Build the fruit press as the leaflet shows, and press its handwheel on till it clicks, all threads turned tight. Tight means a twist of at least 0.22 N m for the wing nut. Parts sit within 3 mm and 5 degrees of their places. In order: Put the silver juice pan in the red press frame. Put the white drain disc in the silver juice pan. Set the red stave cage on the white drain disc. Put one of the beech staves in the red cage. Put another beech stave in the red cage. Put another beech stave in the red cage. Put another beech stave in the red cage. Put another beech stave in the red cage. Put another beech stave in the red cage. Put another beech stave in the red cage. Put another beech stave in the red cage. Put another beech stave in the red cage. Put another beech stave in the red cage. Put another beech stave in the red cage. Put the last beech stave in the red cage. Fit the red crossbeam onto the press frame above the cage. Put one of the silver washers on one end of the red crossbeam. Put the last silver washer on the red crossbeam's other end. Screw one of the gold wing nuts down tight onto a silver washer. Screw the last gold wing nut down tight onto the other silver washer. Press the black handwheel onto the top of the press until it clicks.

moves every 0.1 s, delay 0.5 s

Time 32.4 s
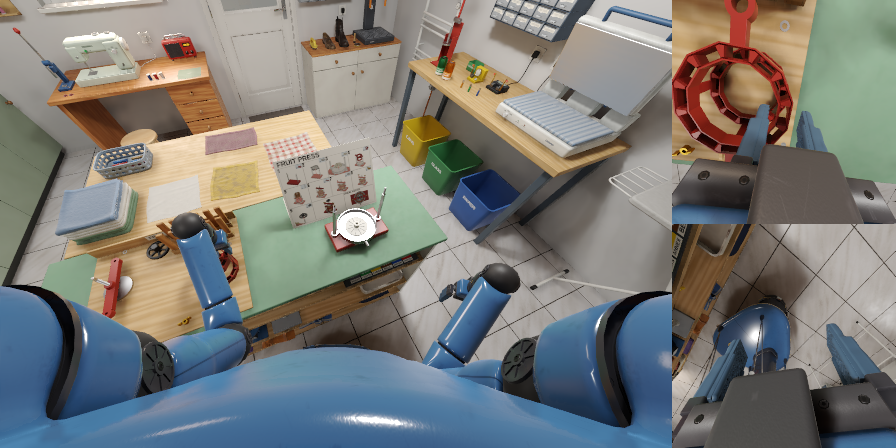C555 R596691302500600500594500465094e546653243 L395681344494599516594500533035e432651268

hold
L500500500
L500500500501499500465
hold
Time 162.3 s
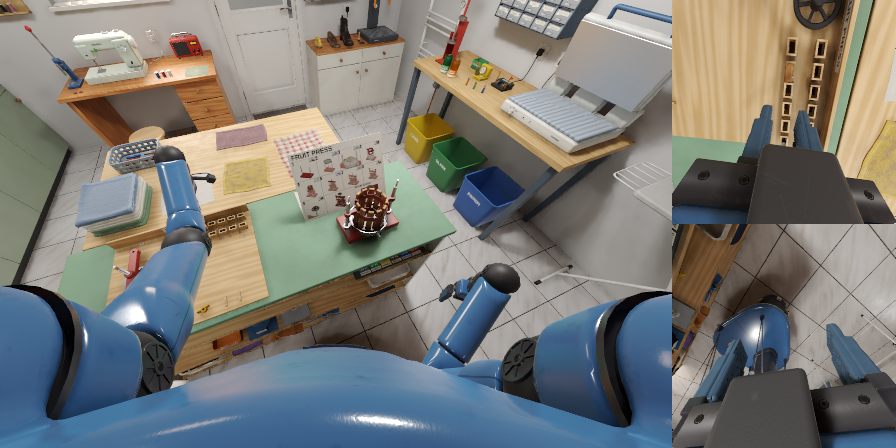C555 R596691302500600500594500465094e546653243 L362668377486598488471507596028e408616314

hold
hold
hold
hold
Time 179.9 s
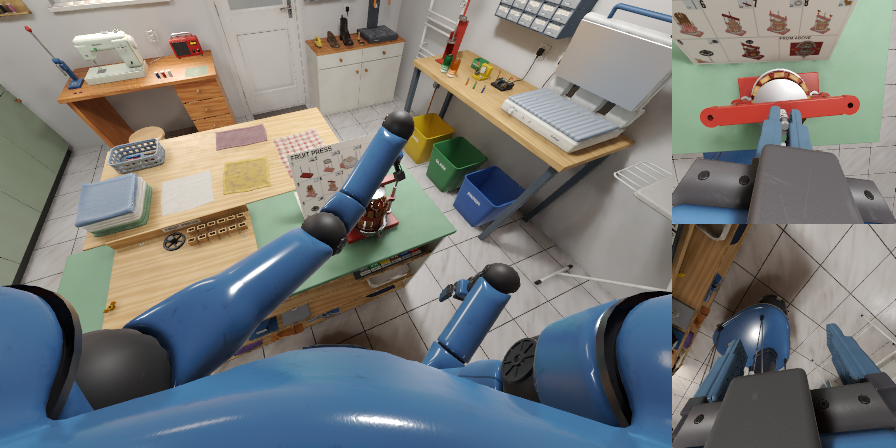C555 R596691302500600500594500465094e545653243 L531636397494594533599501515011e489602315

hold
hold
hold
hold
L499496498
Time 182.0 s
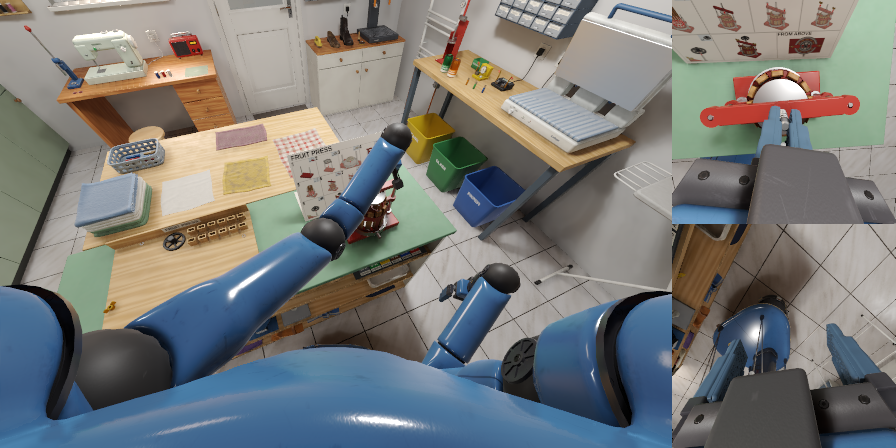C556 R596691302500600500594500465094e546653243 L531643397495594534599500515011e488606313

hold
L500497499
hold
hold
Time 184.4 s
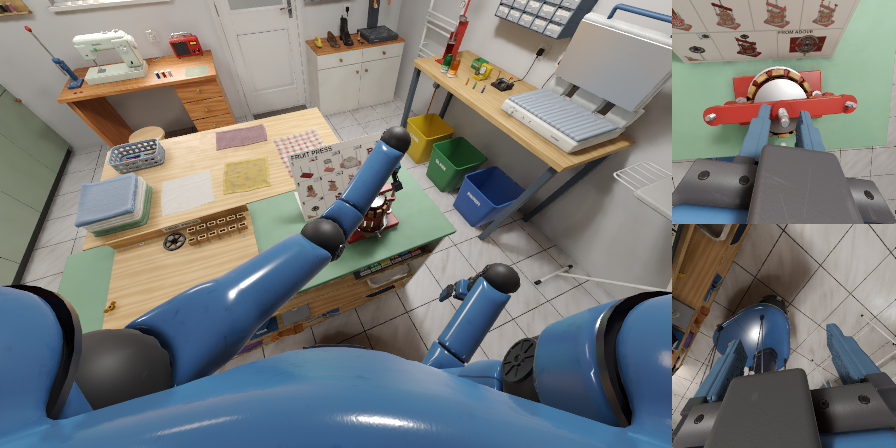C555 R596691302500600500594500465094e546653243 L531642397495594534599500515032e488605314

L443530502489498502500
L443534501490497502500
L444535500492498501500
L444535498492498501500
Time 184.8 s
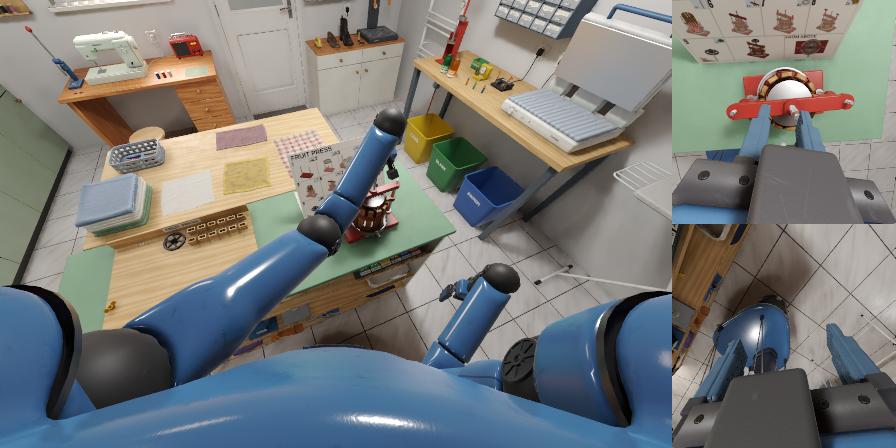C555 R596691302500600500594500465094e545653244 L521634397496596528599500515032e482607317

L445534496493497500500
L445533495494497500500
L444533495495497500497
L444533494495497500500
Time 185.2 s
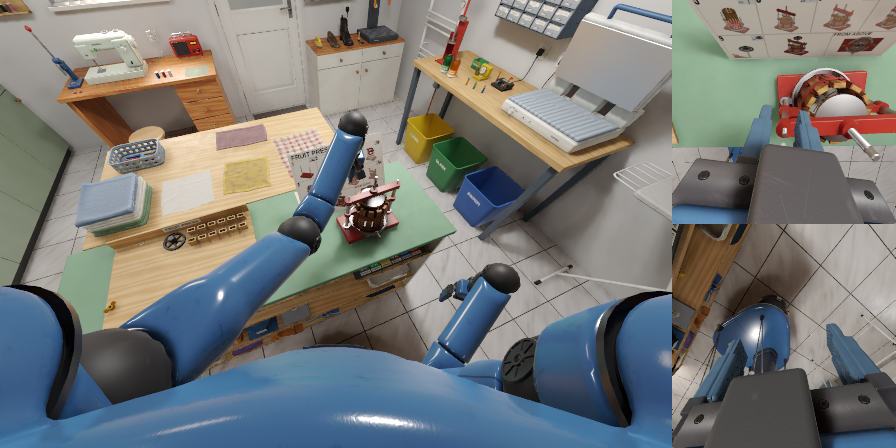C555 R596691302500600500594500465094e546653243 L497648397493599513598505518029e469613319

L444532492496497499500
L444531491497497499500
L443531489498496499500
L444530488498496498500
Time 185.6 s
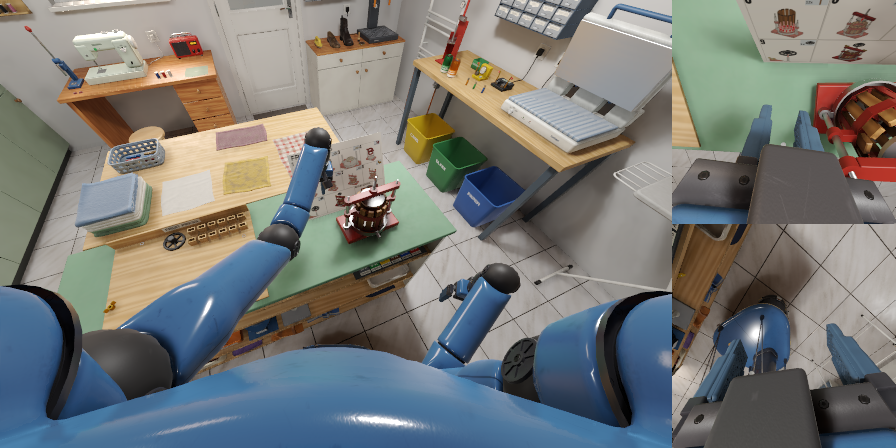C555 R596691302500600500594500465094e546653243 L472663396492600503598507521029e456620318

L444529488499497498500
L444529487501497499500
L444529486502496499500
L444528485502496498500
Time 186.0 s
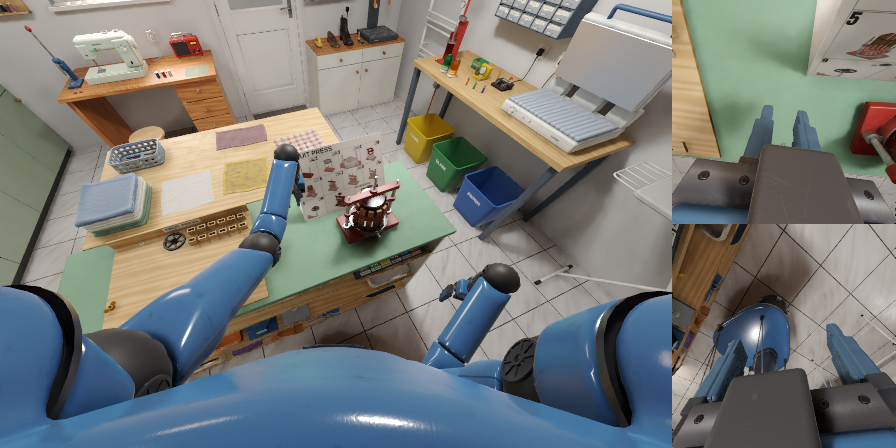C555 R596691302500600500594500465094e546653243 L447677392494600497596507525026e444625314

L446526486502497498500
L451524488503497499500
L462518491503497500500
L475512494
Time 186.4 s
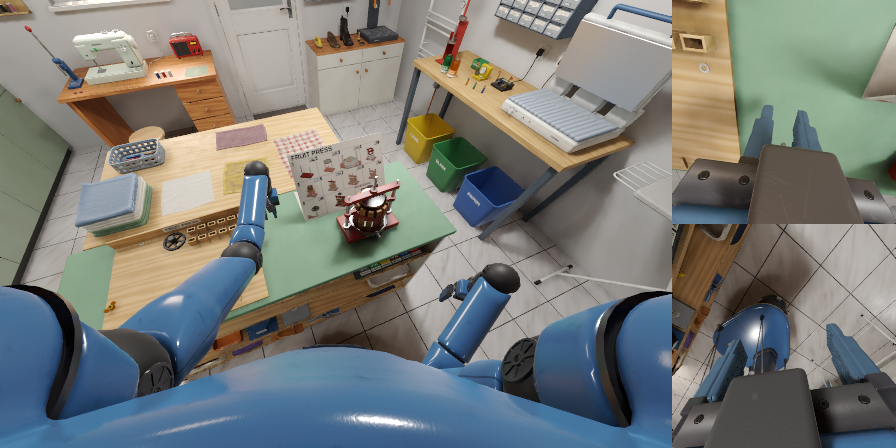C555 R596691302500600500594500465094e546653243 L422691387497600496595504531026e432630309

L486506497501499500500
L495502499
hold
hold
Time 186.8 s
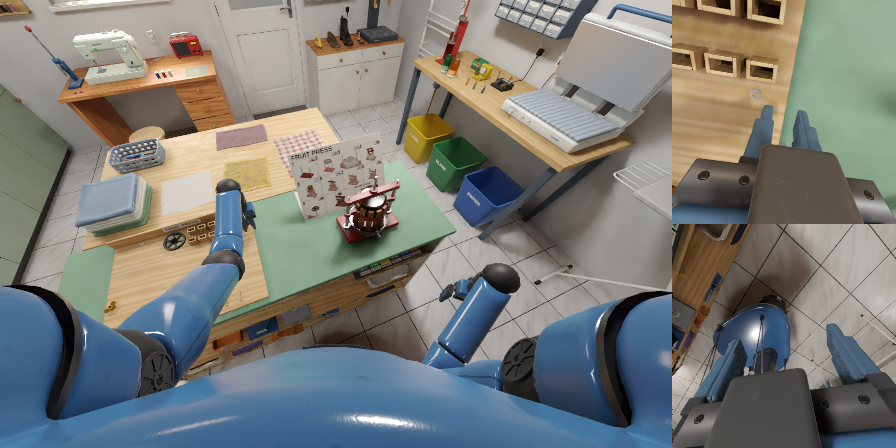C555 R596691302500600500594500465094e546653243 L400702381500600499593500536026e423630306

hold
hold
hold
L500500501
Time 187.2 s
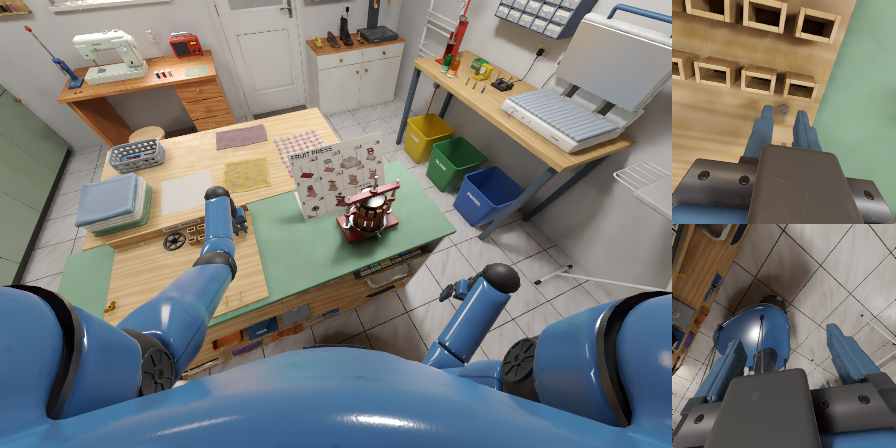C555 R596691302500600500594500465094e546653243 L395705380500600501593499537026e421630306

L501500501
L501500501
hold
hold
L500501499
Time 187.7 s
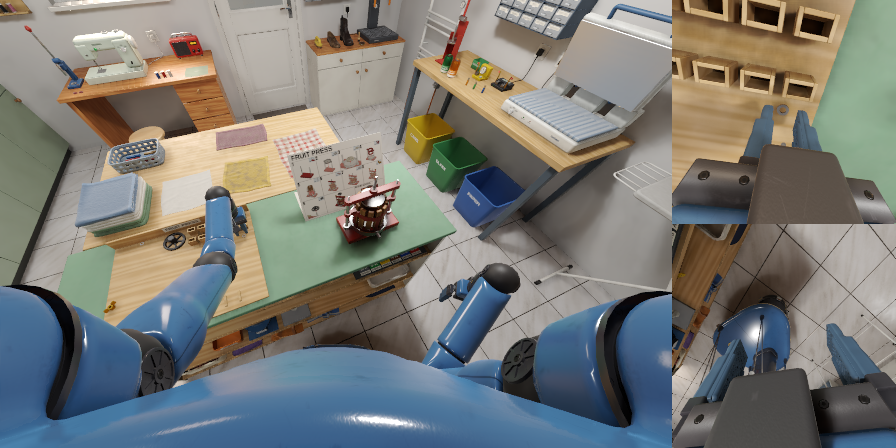C555 R596691302500600500594500465094e546653243 L395705380500600501593500537026e421630306

L500506497
L499512496499500500500
L499514497
L500512500
L500507500
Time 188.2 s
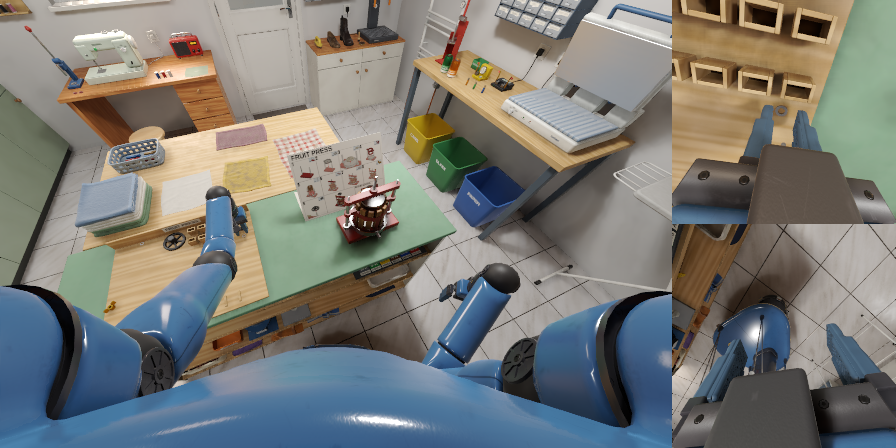C555 R596691302500600500594500465094e546653243 L395705381500600501593500537026e421630306

hold
L500501499500500500474
hold
hold
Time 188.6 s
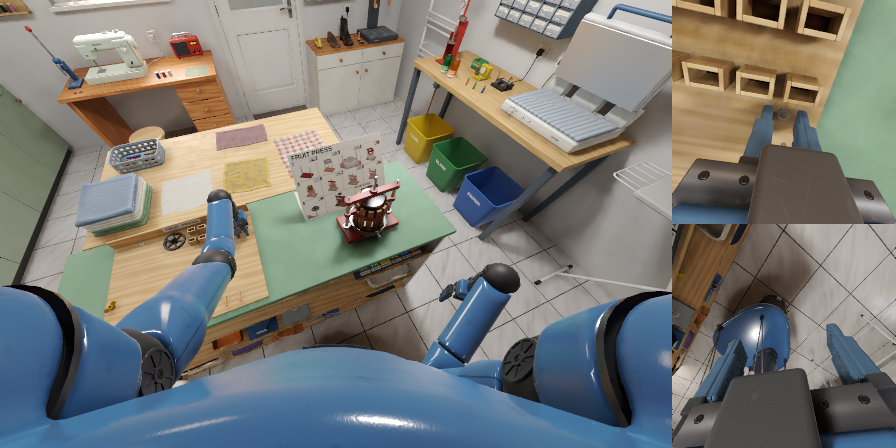C555 R596691302500600500594500465094e546653243 L395710379500600500593500537026e420628308

hold
hold
hold
hold
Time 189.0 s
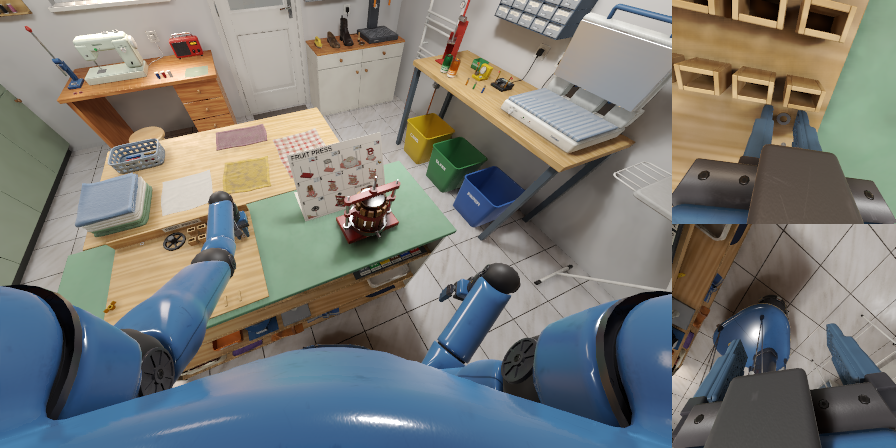C555 R596691302500600500594500465094e546653243 L395711380500600500593500537026e420628308

hold
L501492500
L504483501500501500500
L511476502499503500500
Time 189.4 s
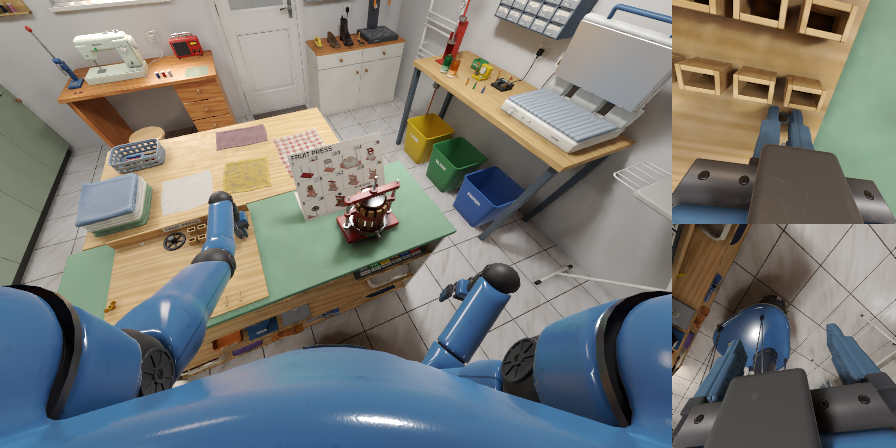C555 R596691302500600500594500465094e546653244 L395711380500600500593500537014e420628308

L520473503498504499500
L532470505499506499500
L543470508499508500500
L550471508499510500500
L553472508499511500500
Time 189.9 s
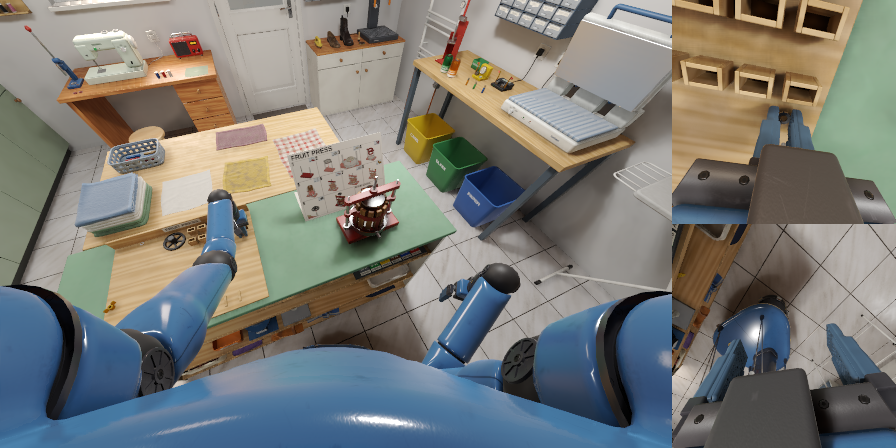C555 R596691302500600500594500465094e546653243 L396706380500600500593500536014e422631306

L554473507500511499500
L553473507500510499500
L553473505500510499500
L554472505500511500500
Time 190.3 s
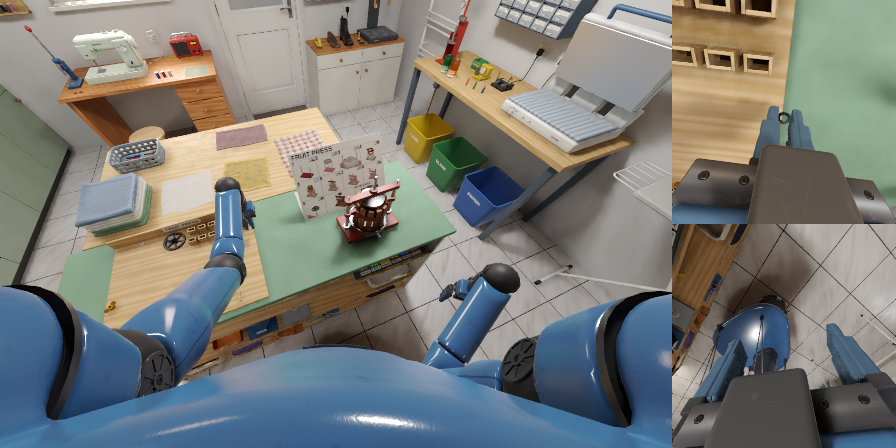C555 R596691302500600500594500465094e546653243 L411693382500600498597500526014e430632306

L554473504500511500500
L555473503500510499500
L554473503500510499500
L554472503501510499500
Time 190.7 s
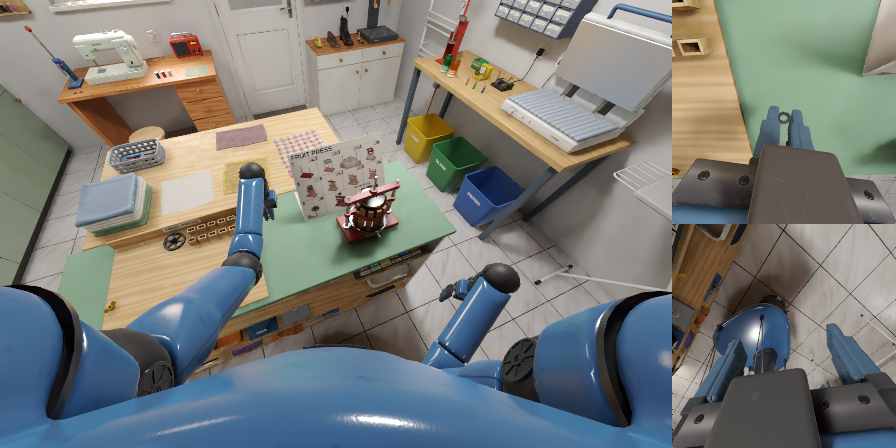C555 R596691302500600500594500465094e546653243 L435681385500600498600500510014e440632308

L554472501501510499500
L553473500501510499500
L554473500501510499500
L554474499501510499500
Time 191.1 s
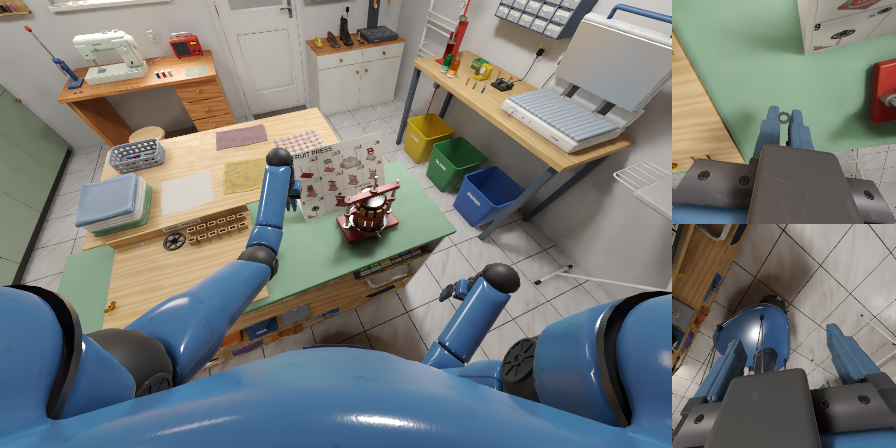C555 R596691302500600500594500465094e546653243 L456671387500600498600500496014e448629310

L549480497501510500500
L543486496500508500500
L531492497500506500500
L520496499500504501500
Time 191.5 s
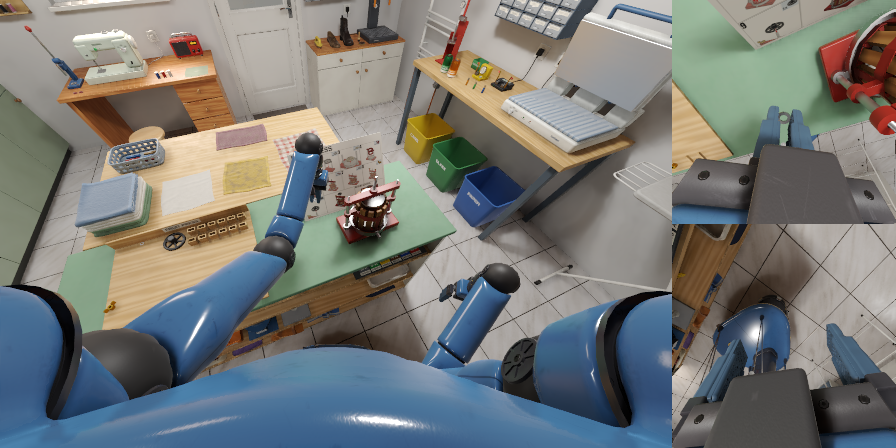C555 R596691302500600500594500465094e546653243 L483657387501600500598499478014e462621315

L509499499
L503500500
hold
hold
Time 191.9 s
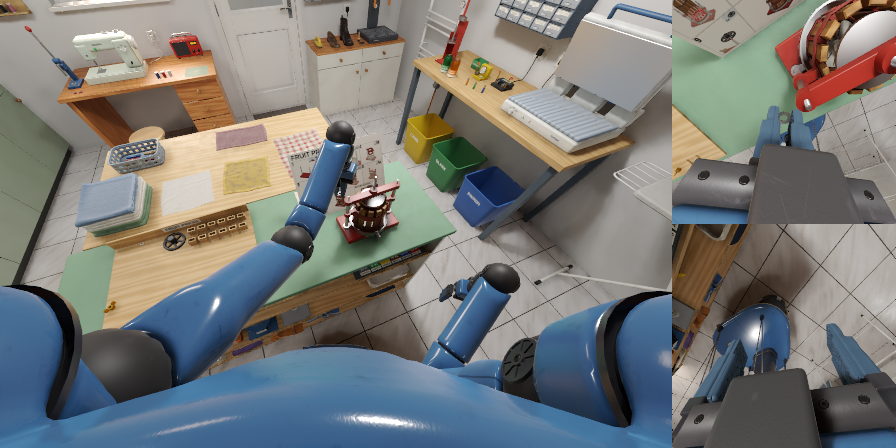C555 R596691302500600500594500465094e545653243 L503649386501600500594499466014e472614317

hold
hold
hold
L499503500
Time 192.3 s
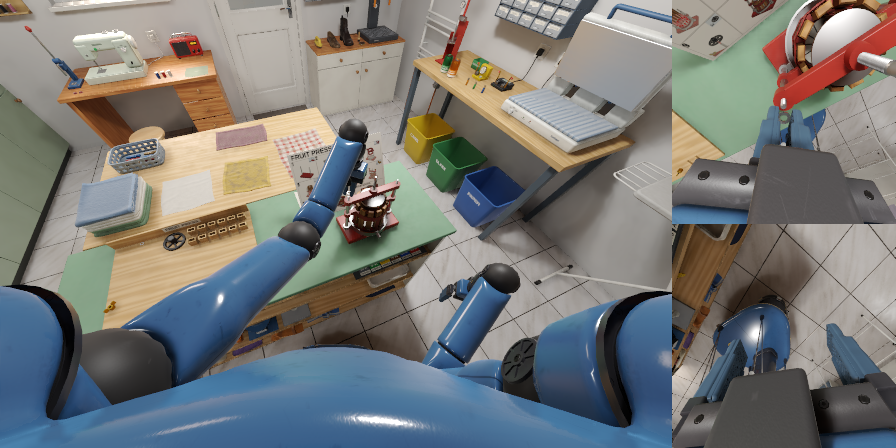C555 R596691302500600500594500465094e546653243 L507649386500600500593500463014e474613317

L499507501
L499509501
L500508500
L500506500
L500504500
L500504499
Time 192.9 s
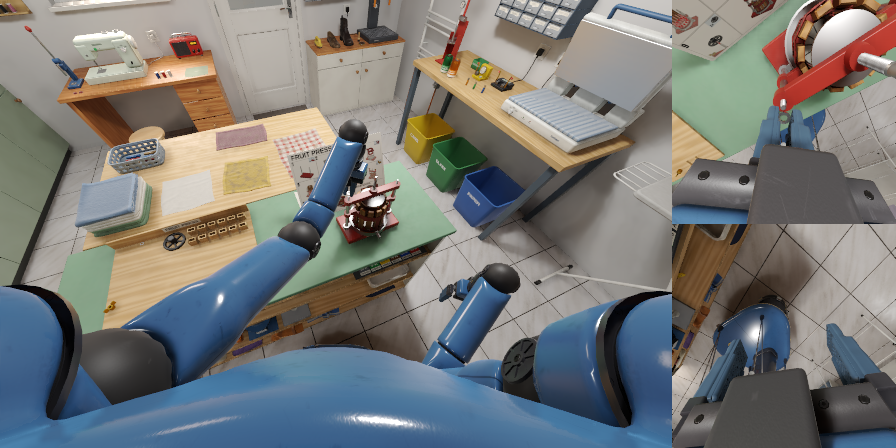C555 R596691302500600500594500465094e546653243 L507650386500600500593500463014e474613317

L500504499
hold
hold
hold
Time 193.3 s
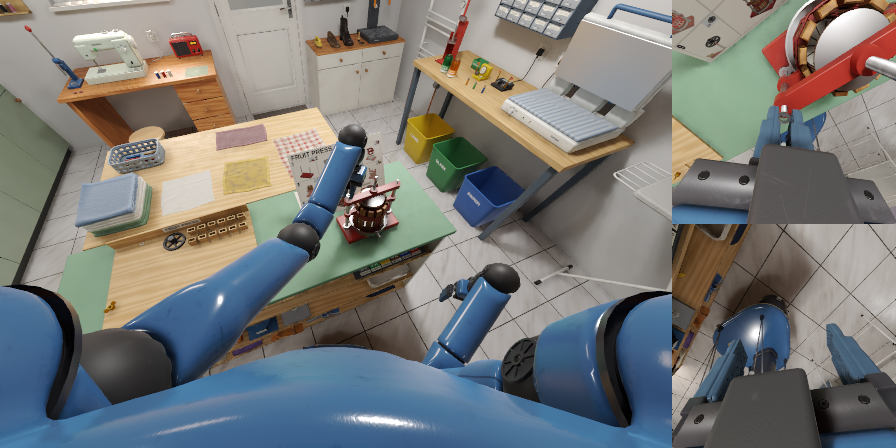C555 R596691302500600500594500465094e546653243 L507653386500600500593500463014e474614316

L500504500
L500507500
L500508500
L500506500500500500510
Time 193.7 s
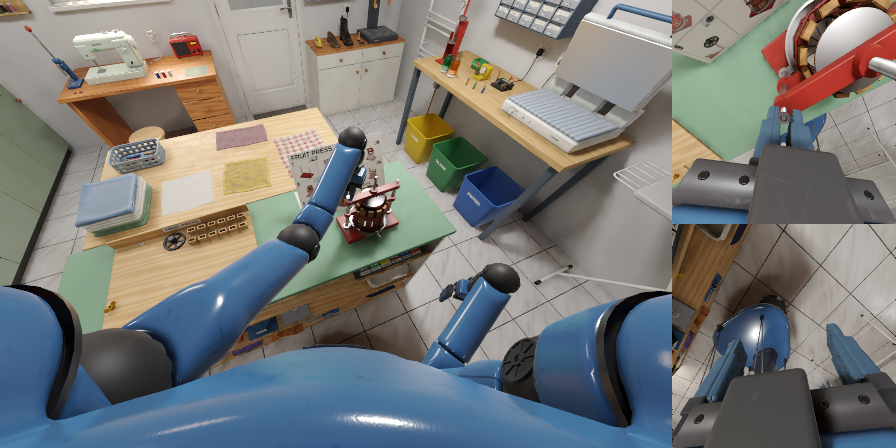C555 R596691302500600500594500465094e546653243 L507654386500600500593500463014e473614316

L500503499
hold
L500500500
hold
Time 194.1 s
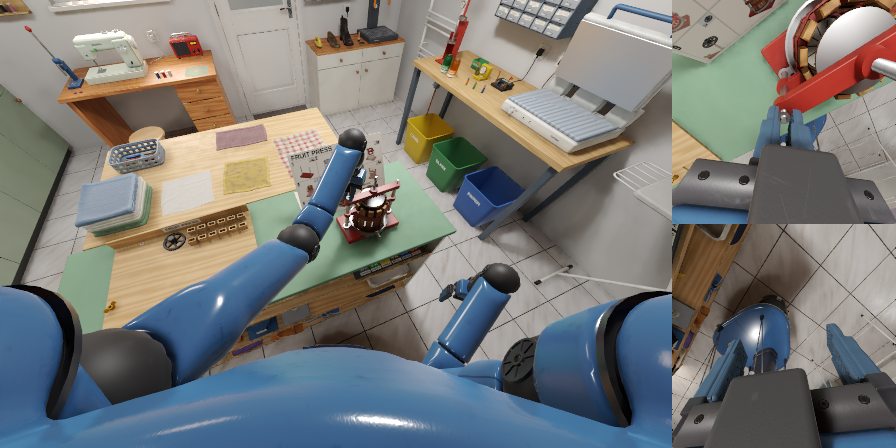C555 R596691302500600500594500465094e546653243 L507657386500600500593500463014e473615316

hold
L500490500
L499481500
L494480502498499500500
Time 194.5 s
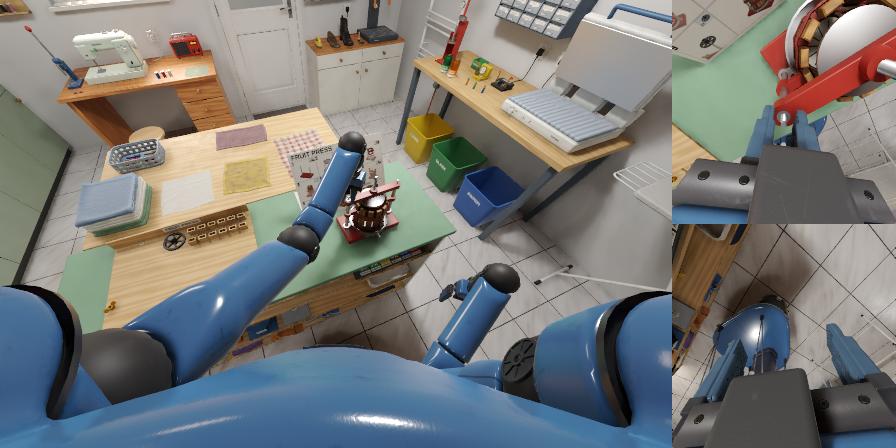C555 R596691302500600500594500465094e546653243 L507658386500600500593500463024e473615315

L486485504497498501500
L474491508495497501500
L461498511494496501500
L451503514494494501500
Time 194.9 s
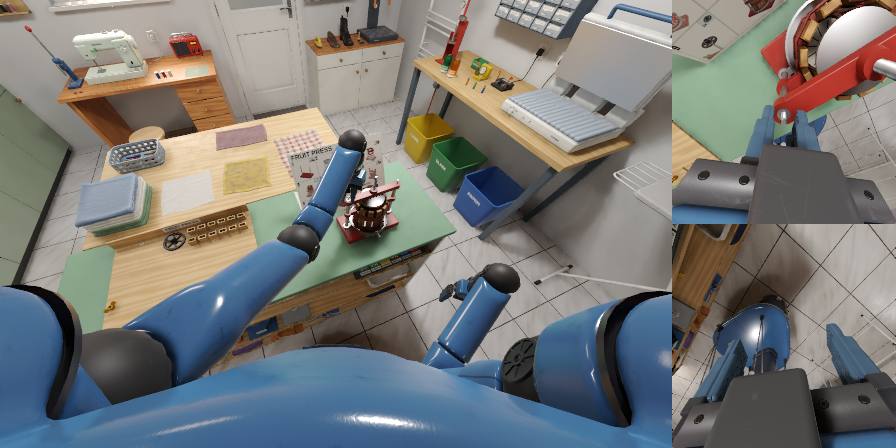C555 R596691302500600500594500465094e546653243 L507655386500600500593500463024e473615316

L443508513494493501500
L440510510496492501500
L439510508498492501500
L439510505499492500500
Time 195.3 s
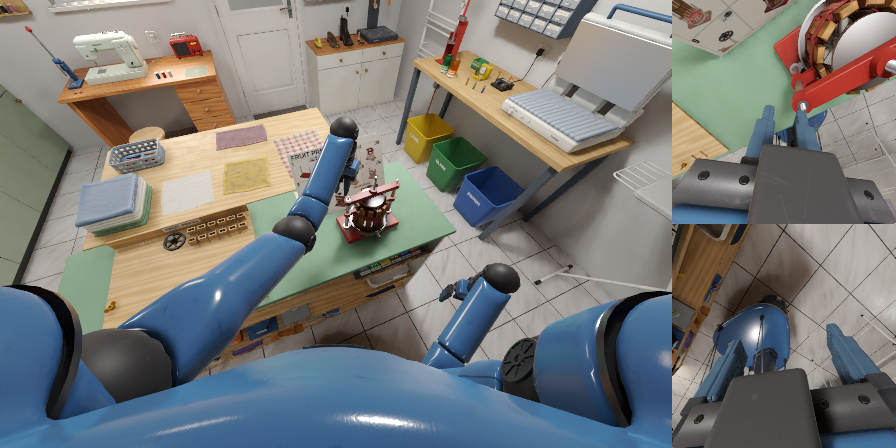C555 R596691302500600500594500465094e545653244 L496650390499600494595499468024e469610321

L439510502500492500500
L439509498501491500500
L439508496502491500500
L439508493503492500500
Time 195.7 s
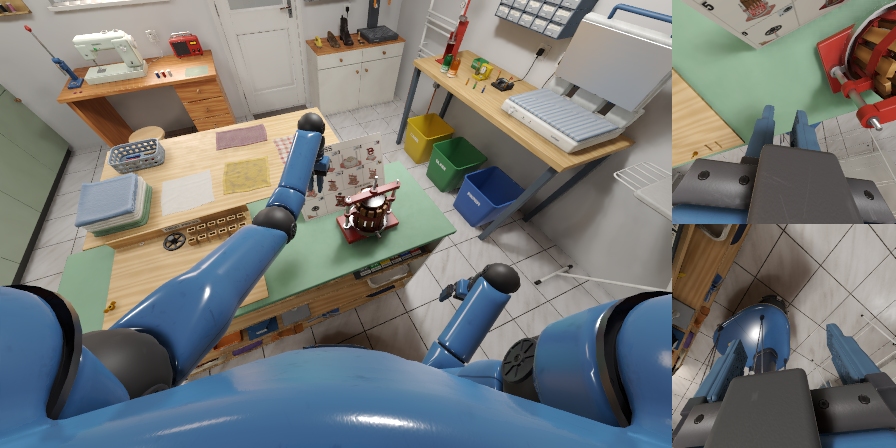C555 R596691302500600500594500465094e546653243 L470654395499599487598498479024e456610325

L439507490504491500500
L440506487505491501500
L442504484505491502500
L448503483505491502500
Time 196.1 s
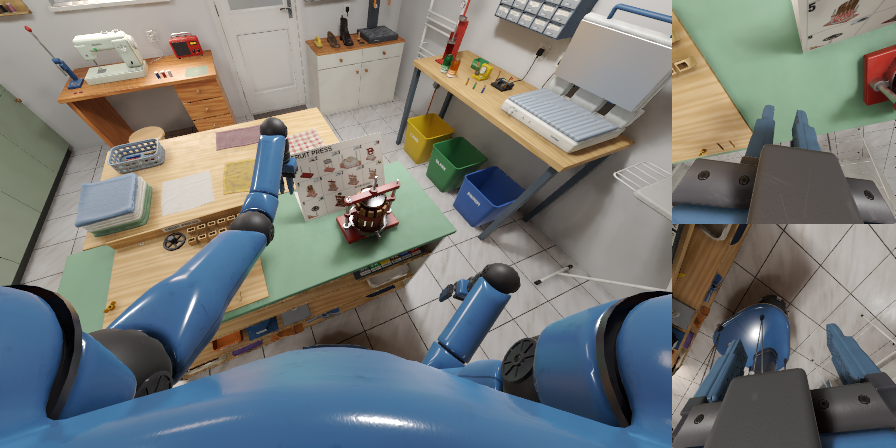C555 R596691302500600500594500465094e546653243 L447658395501599487599498490024e445613324

L456502484504492501500
L468501488502494501500
L479500492501496501500
L490500496
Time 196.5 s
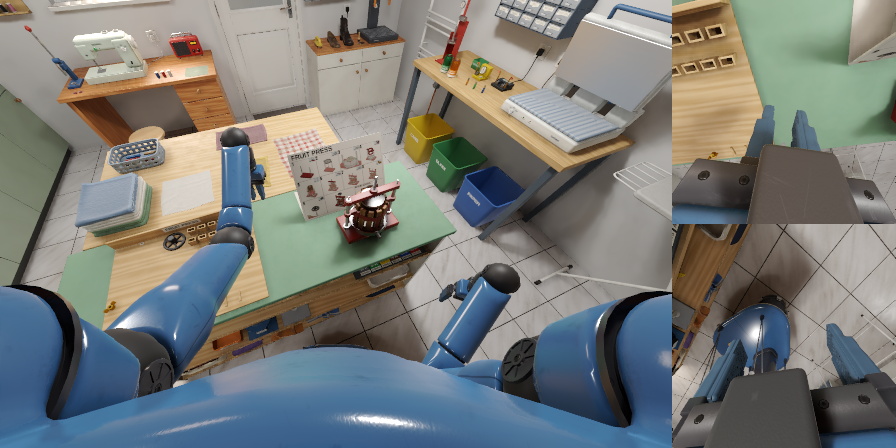C555 R596691302500600500594500465094e546653243 L417661389502600495600499505024e430622316

hold
hold
hold
B500502500
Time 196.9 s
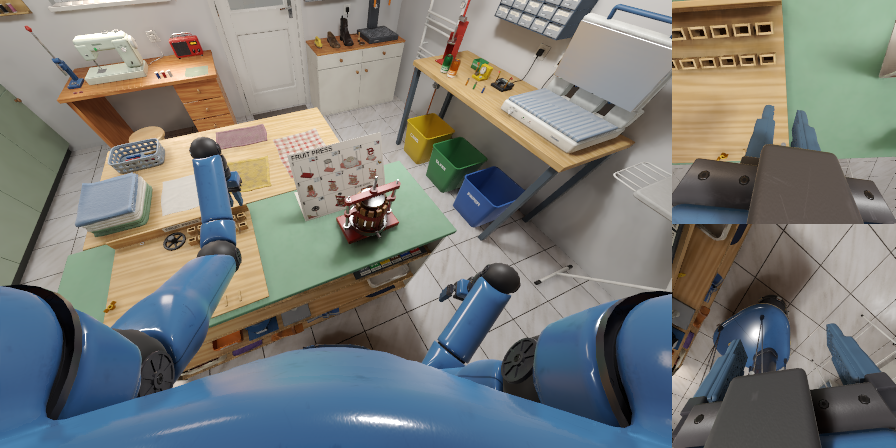C555 R596691302500600500594500465094e546653244 L402661384501600500599499515024e423626311

B499508500
B497517500
B495526500
B494534500
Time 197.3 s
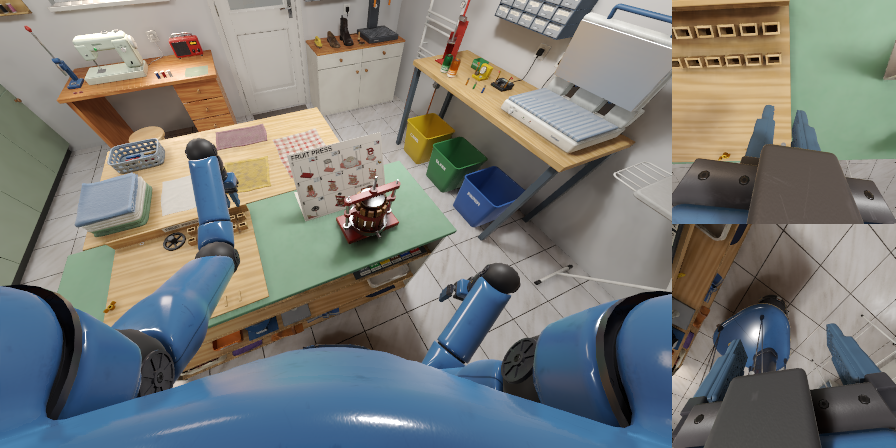C555 R596691302500600500594500465094e546653243 L401661384501600500599499515024e423626311

B494541500
B493546500
B492549500
B491550499
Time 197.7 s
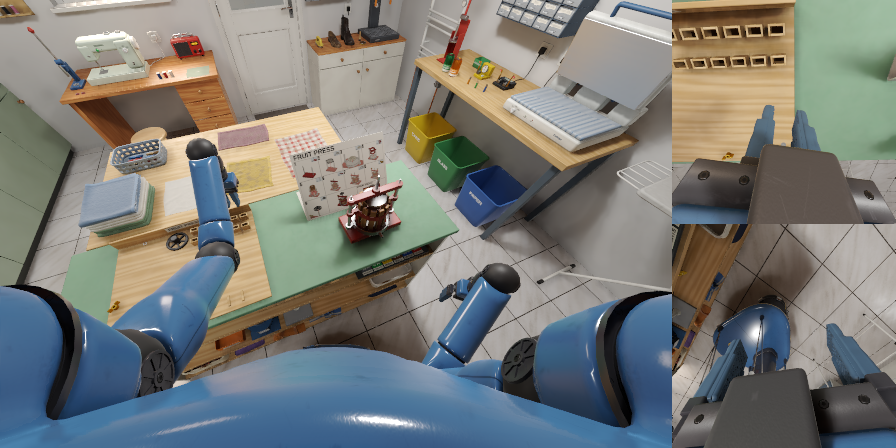C556 R595691302499600500594501465094e545653243 L401661384500600499599500515024e422626311

B492551499
B492550500
B492548500
B492544500
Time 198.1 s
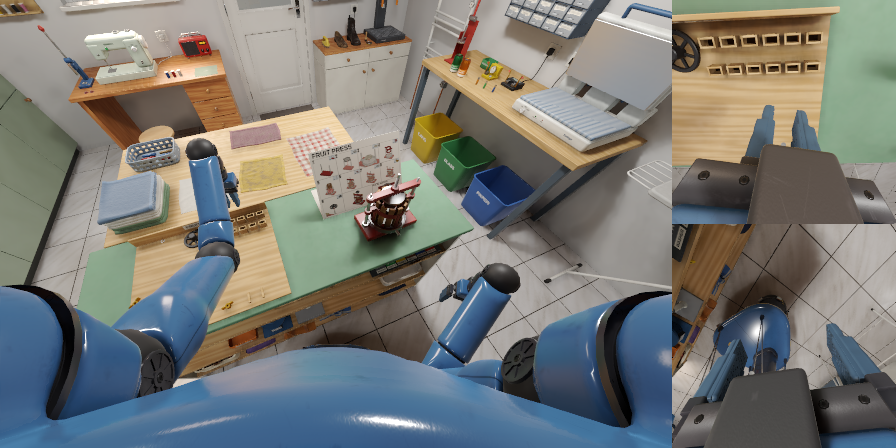C555 R596691302500600500594500465094e546653243 L401662384501600500599499515024e423626311

B494539500
B495531500
L503499500500500501500 B496524500
B497516500
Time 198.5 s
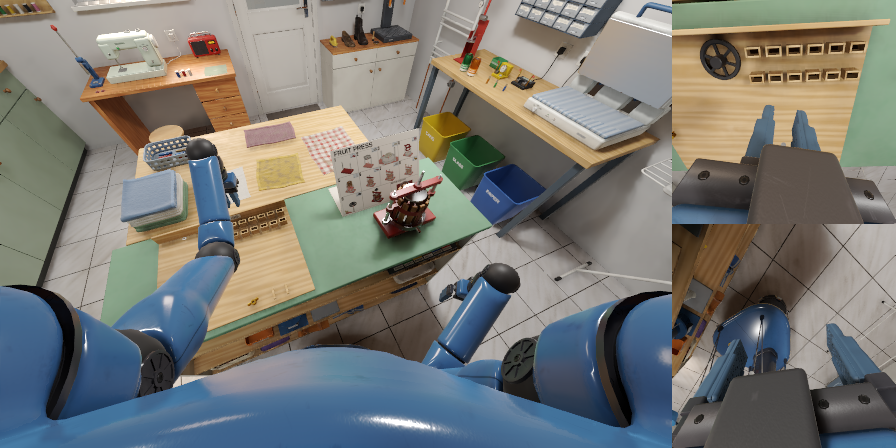C555 R596691302500600500594500465094e546653243 L401661384501600500599499515024e423626311

hold
hold
hold
hold
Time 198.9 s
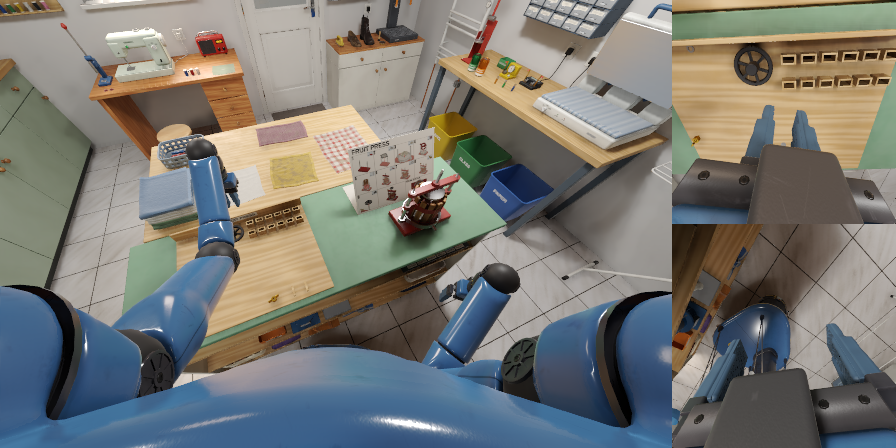C555 R597691302500600500594500465094e547653243 L402662384501600500599499515024e424626311

hold
hold
B500500500
R500502500 L500503500
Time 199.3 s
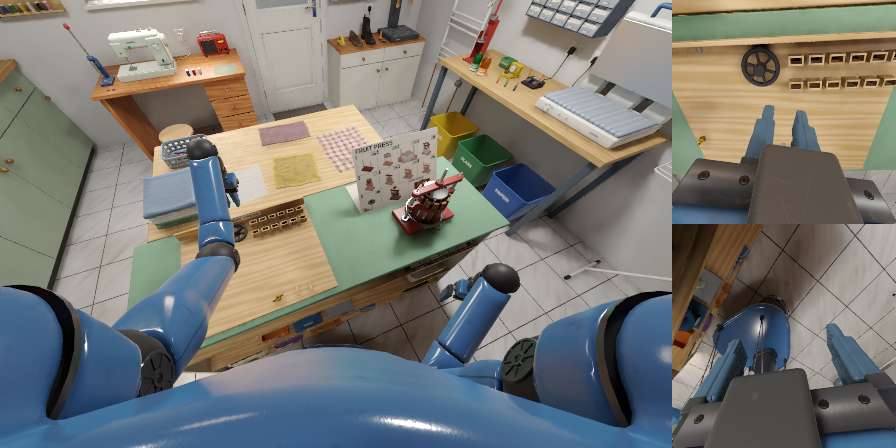C555 R596691302500600500594500465094e546653243 L401662384500600500599500515024e423626311

R501509500e500509500 L501508500e500509500
R501517500e500518500 L502515500e500518500
R500522500e500522500 L501521500e500522500
R500525500e499521499 L499526500e500522499
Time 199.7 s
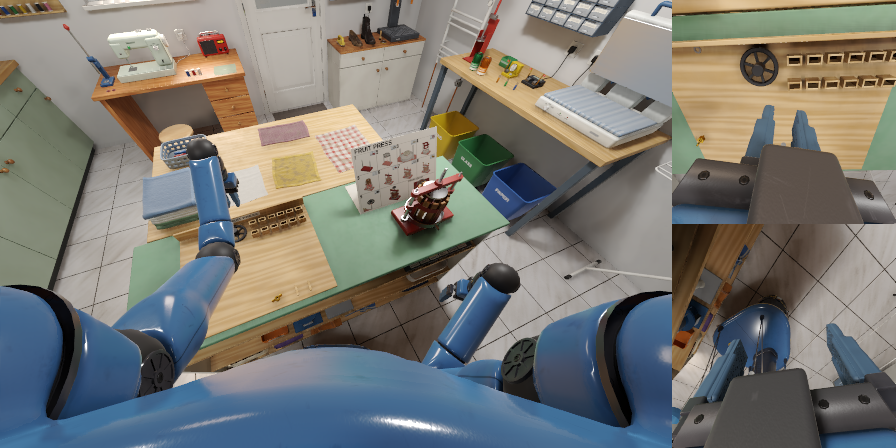C555 R596691302500600500594500465094e546653243 L401662384500600500599500515024e424626311

R499525500e499521499 L499526500e500522499
R499521499e500521500 L499521500e500521500
R500520500e500521500 L500520500e500521500
R501520500e500521500 L501520500e500521500
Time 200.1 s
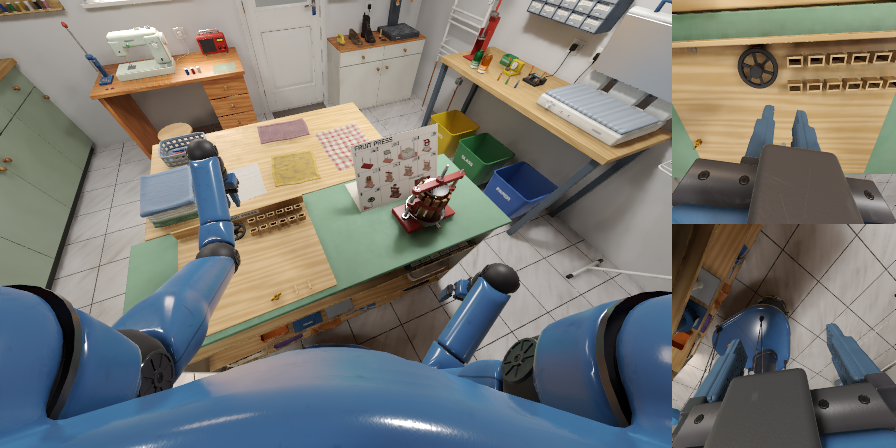C555 R596692302500600500594500465094e545653243 L401662384500600500599500515024e423627310

R501520500e500521500 L501520500e500521500
R500521500e500521500 L500520500e500521500
R499521500e500521500 L499520500e500521500
R500519500e500521500 L499519499e500521500
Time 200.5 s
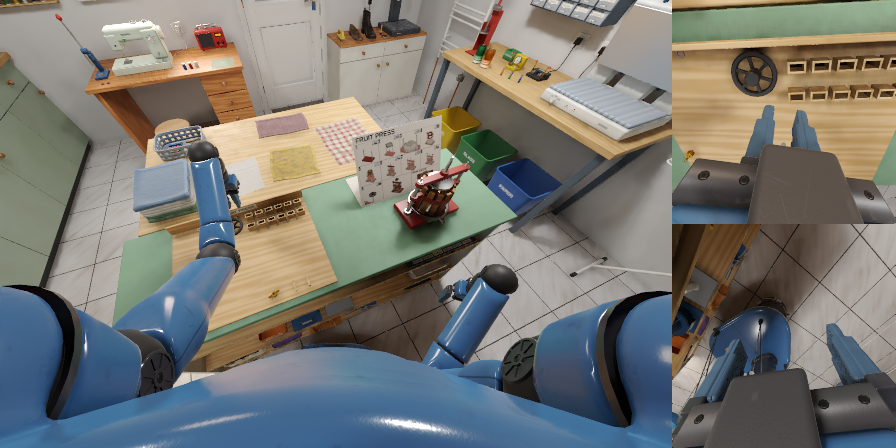C555 R596693302500600500594500465094e546653243 L401663384500600500599500515024e423627310

R500514499e501521501 L500514499e500519501
R500507499e501514501 L500507500e500512501
R500502500
hold
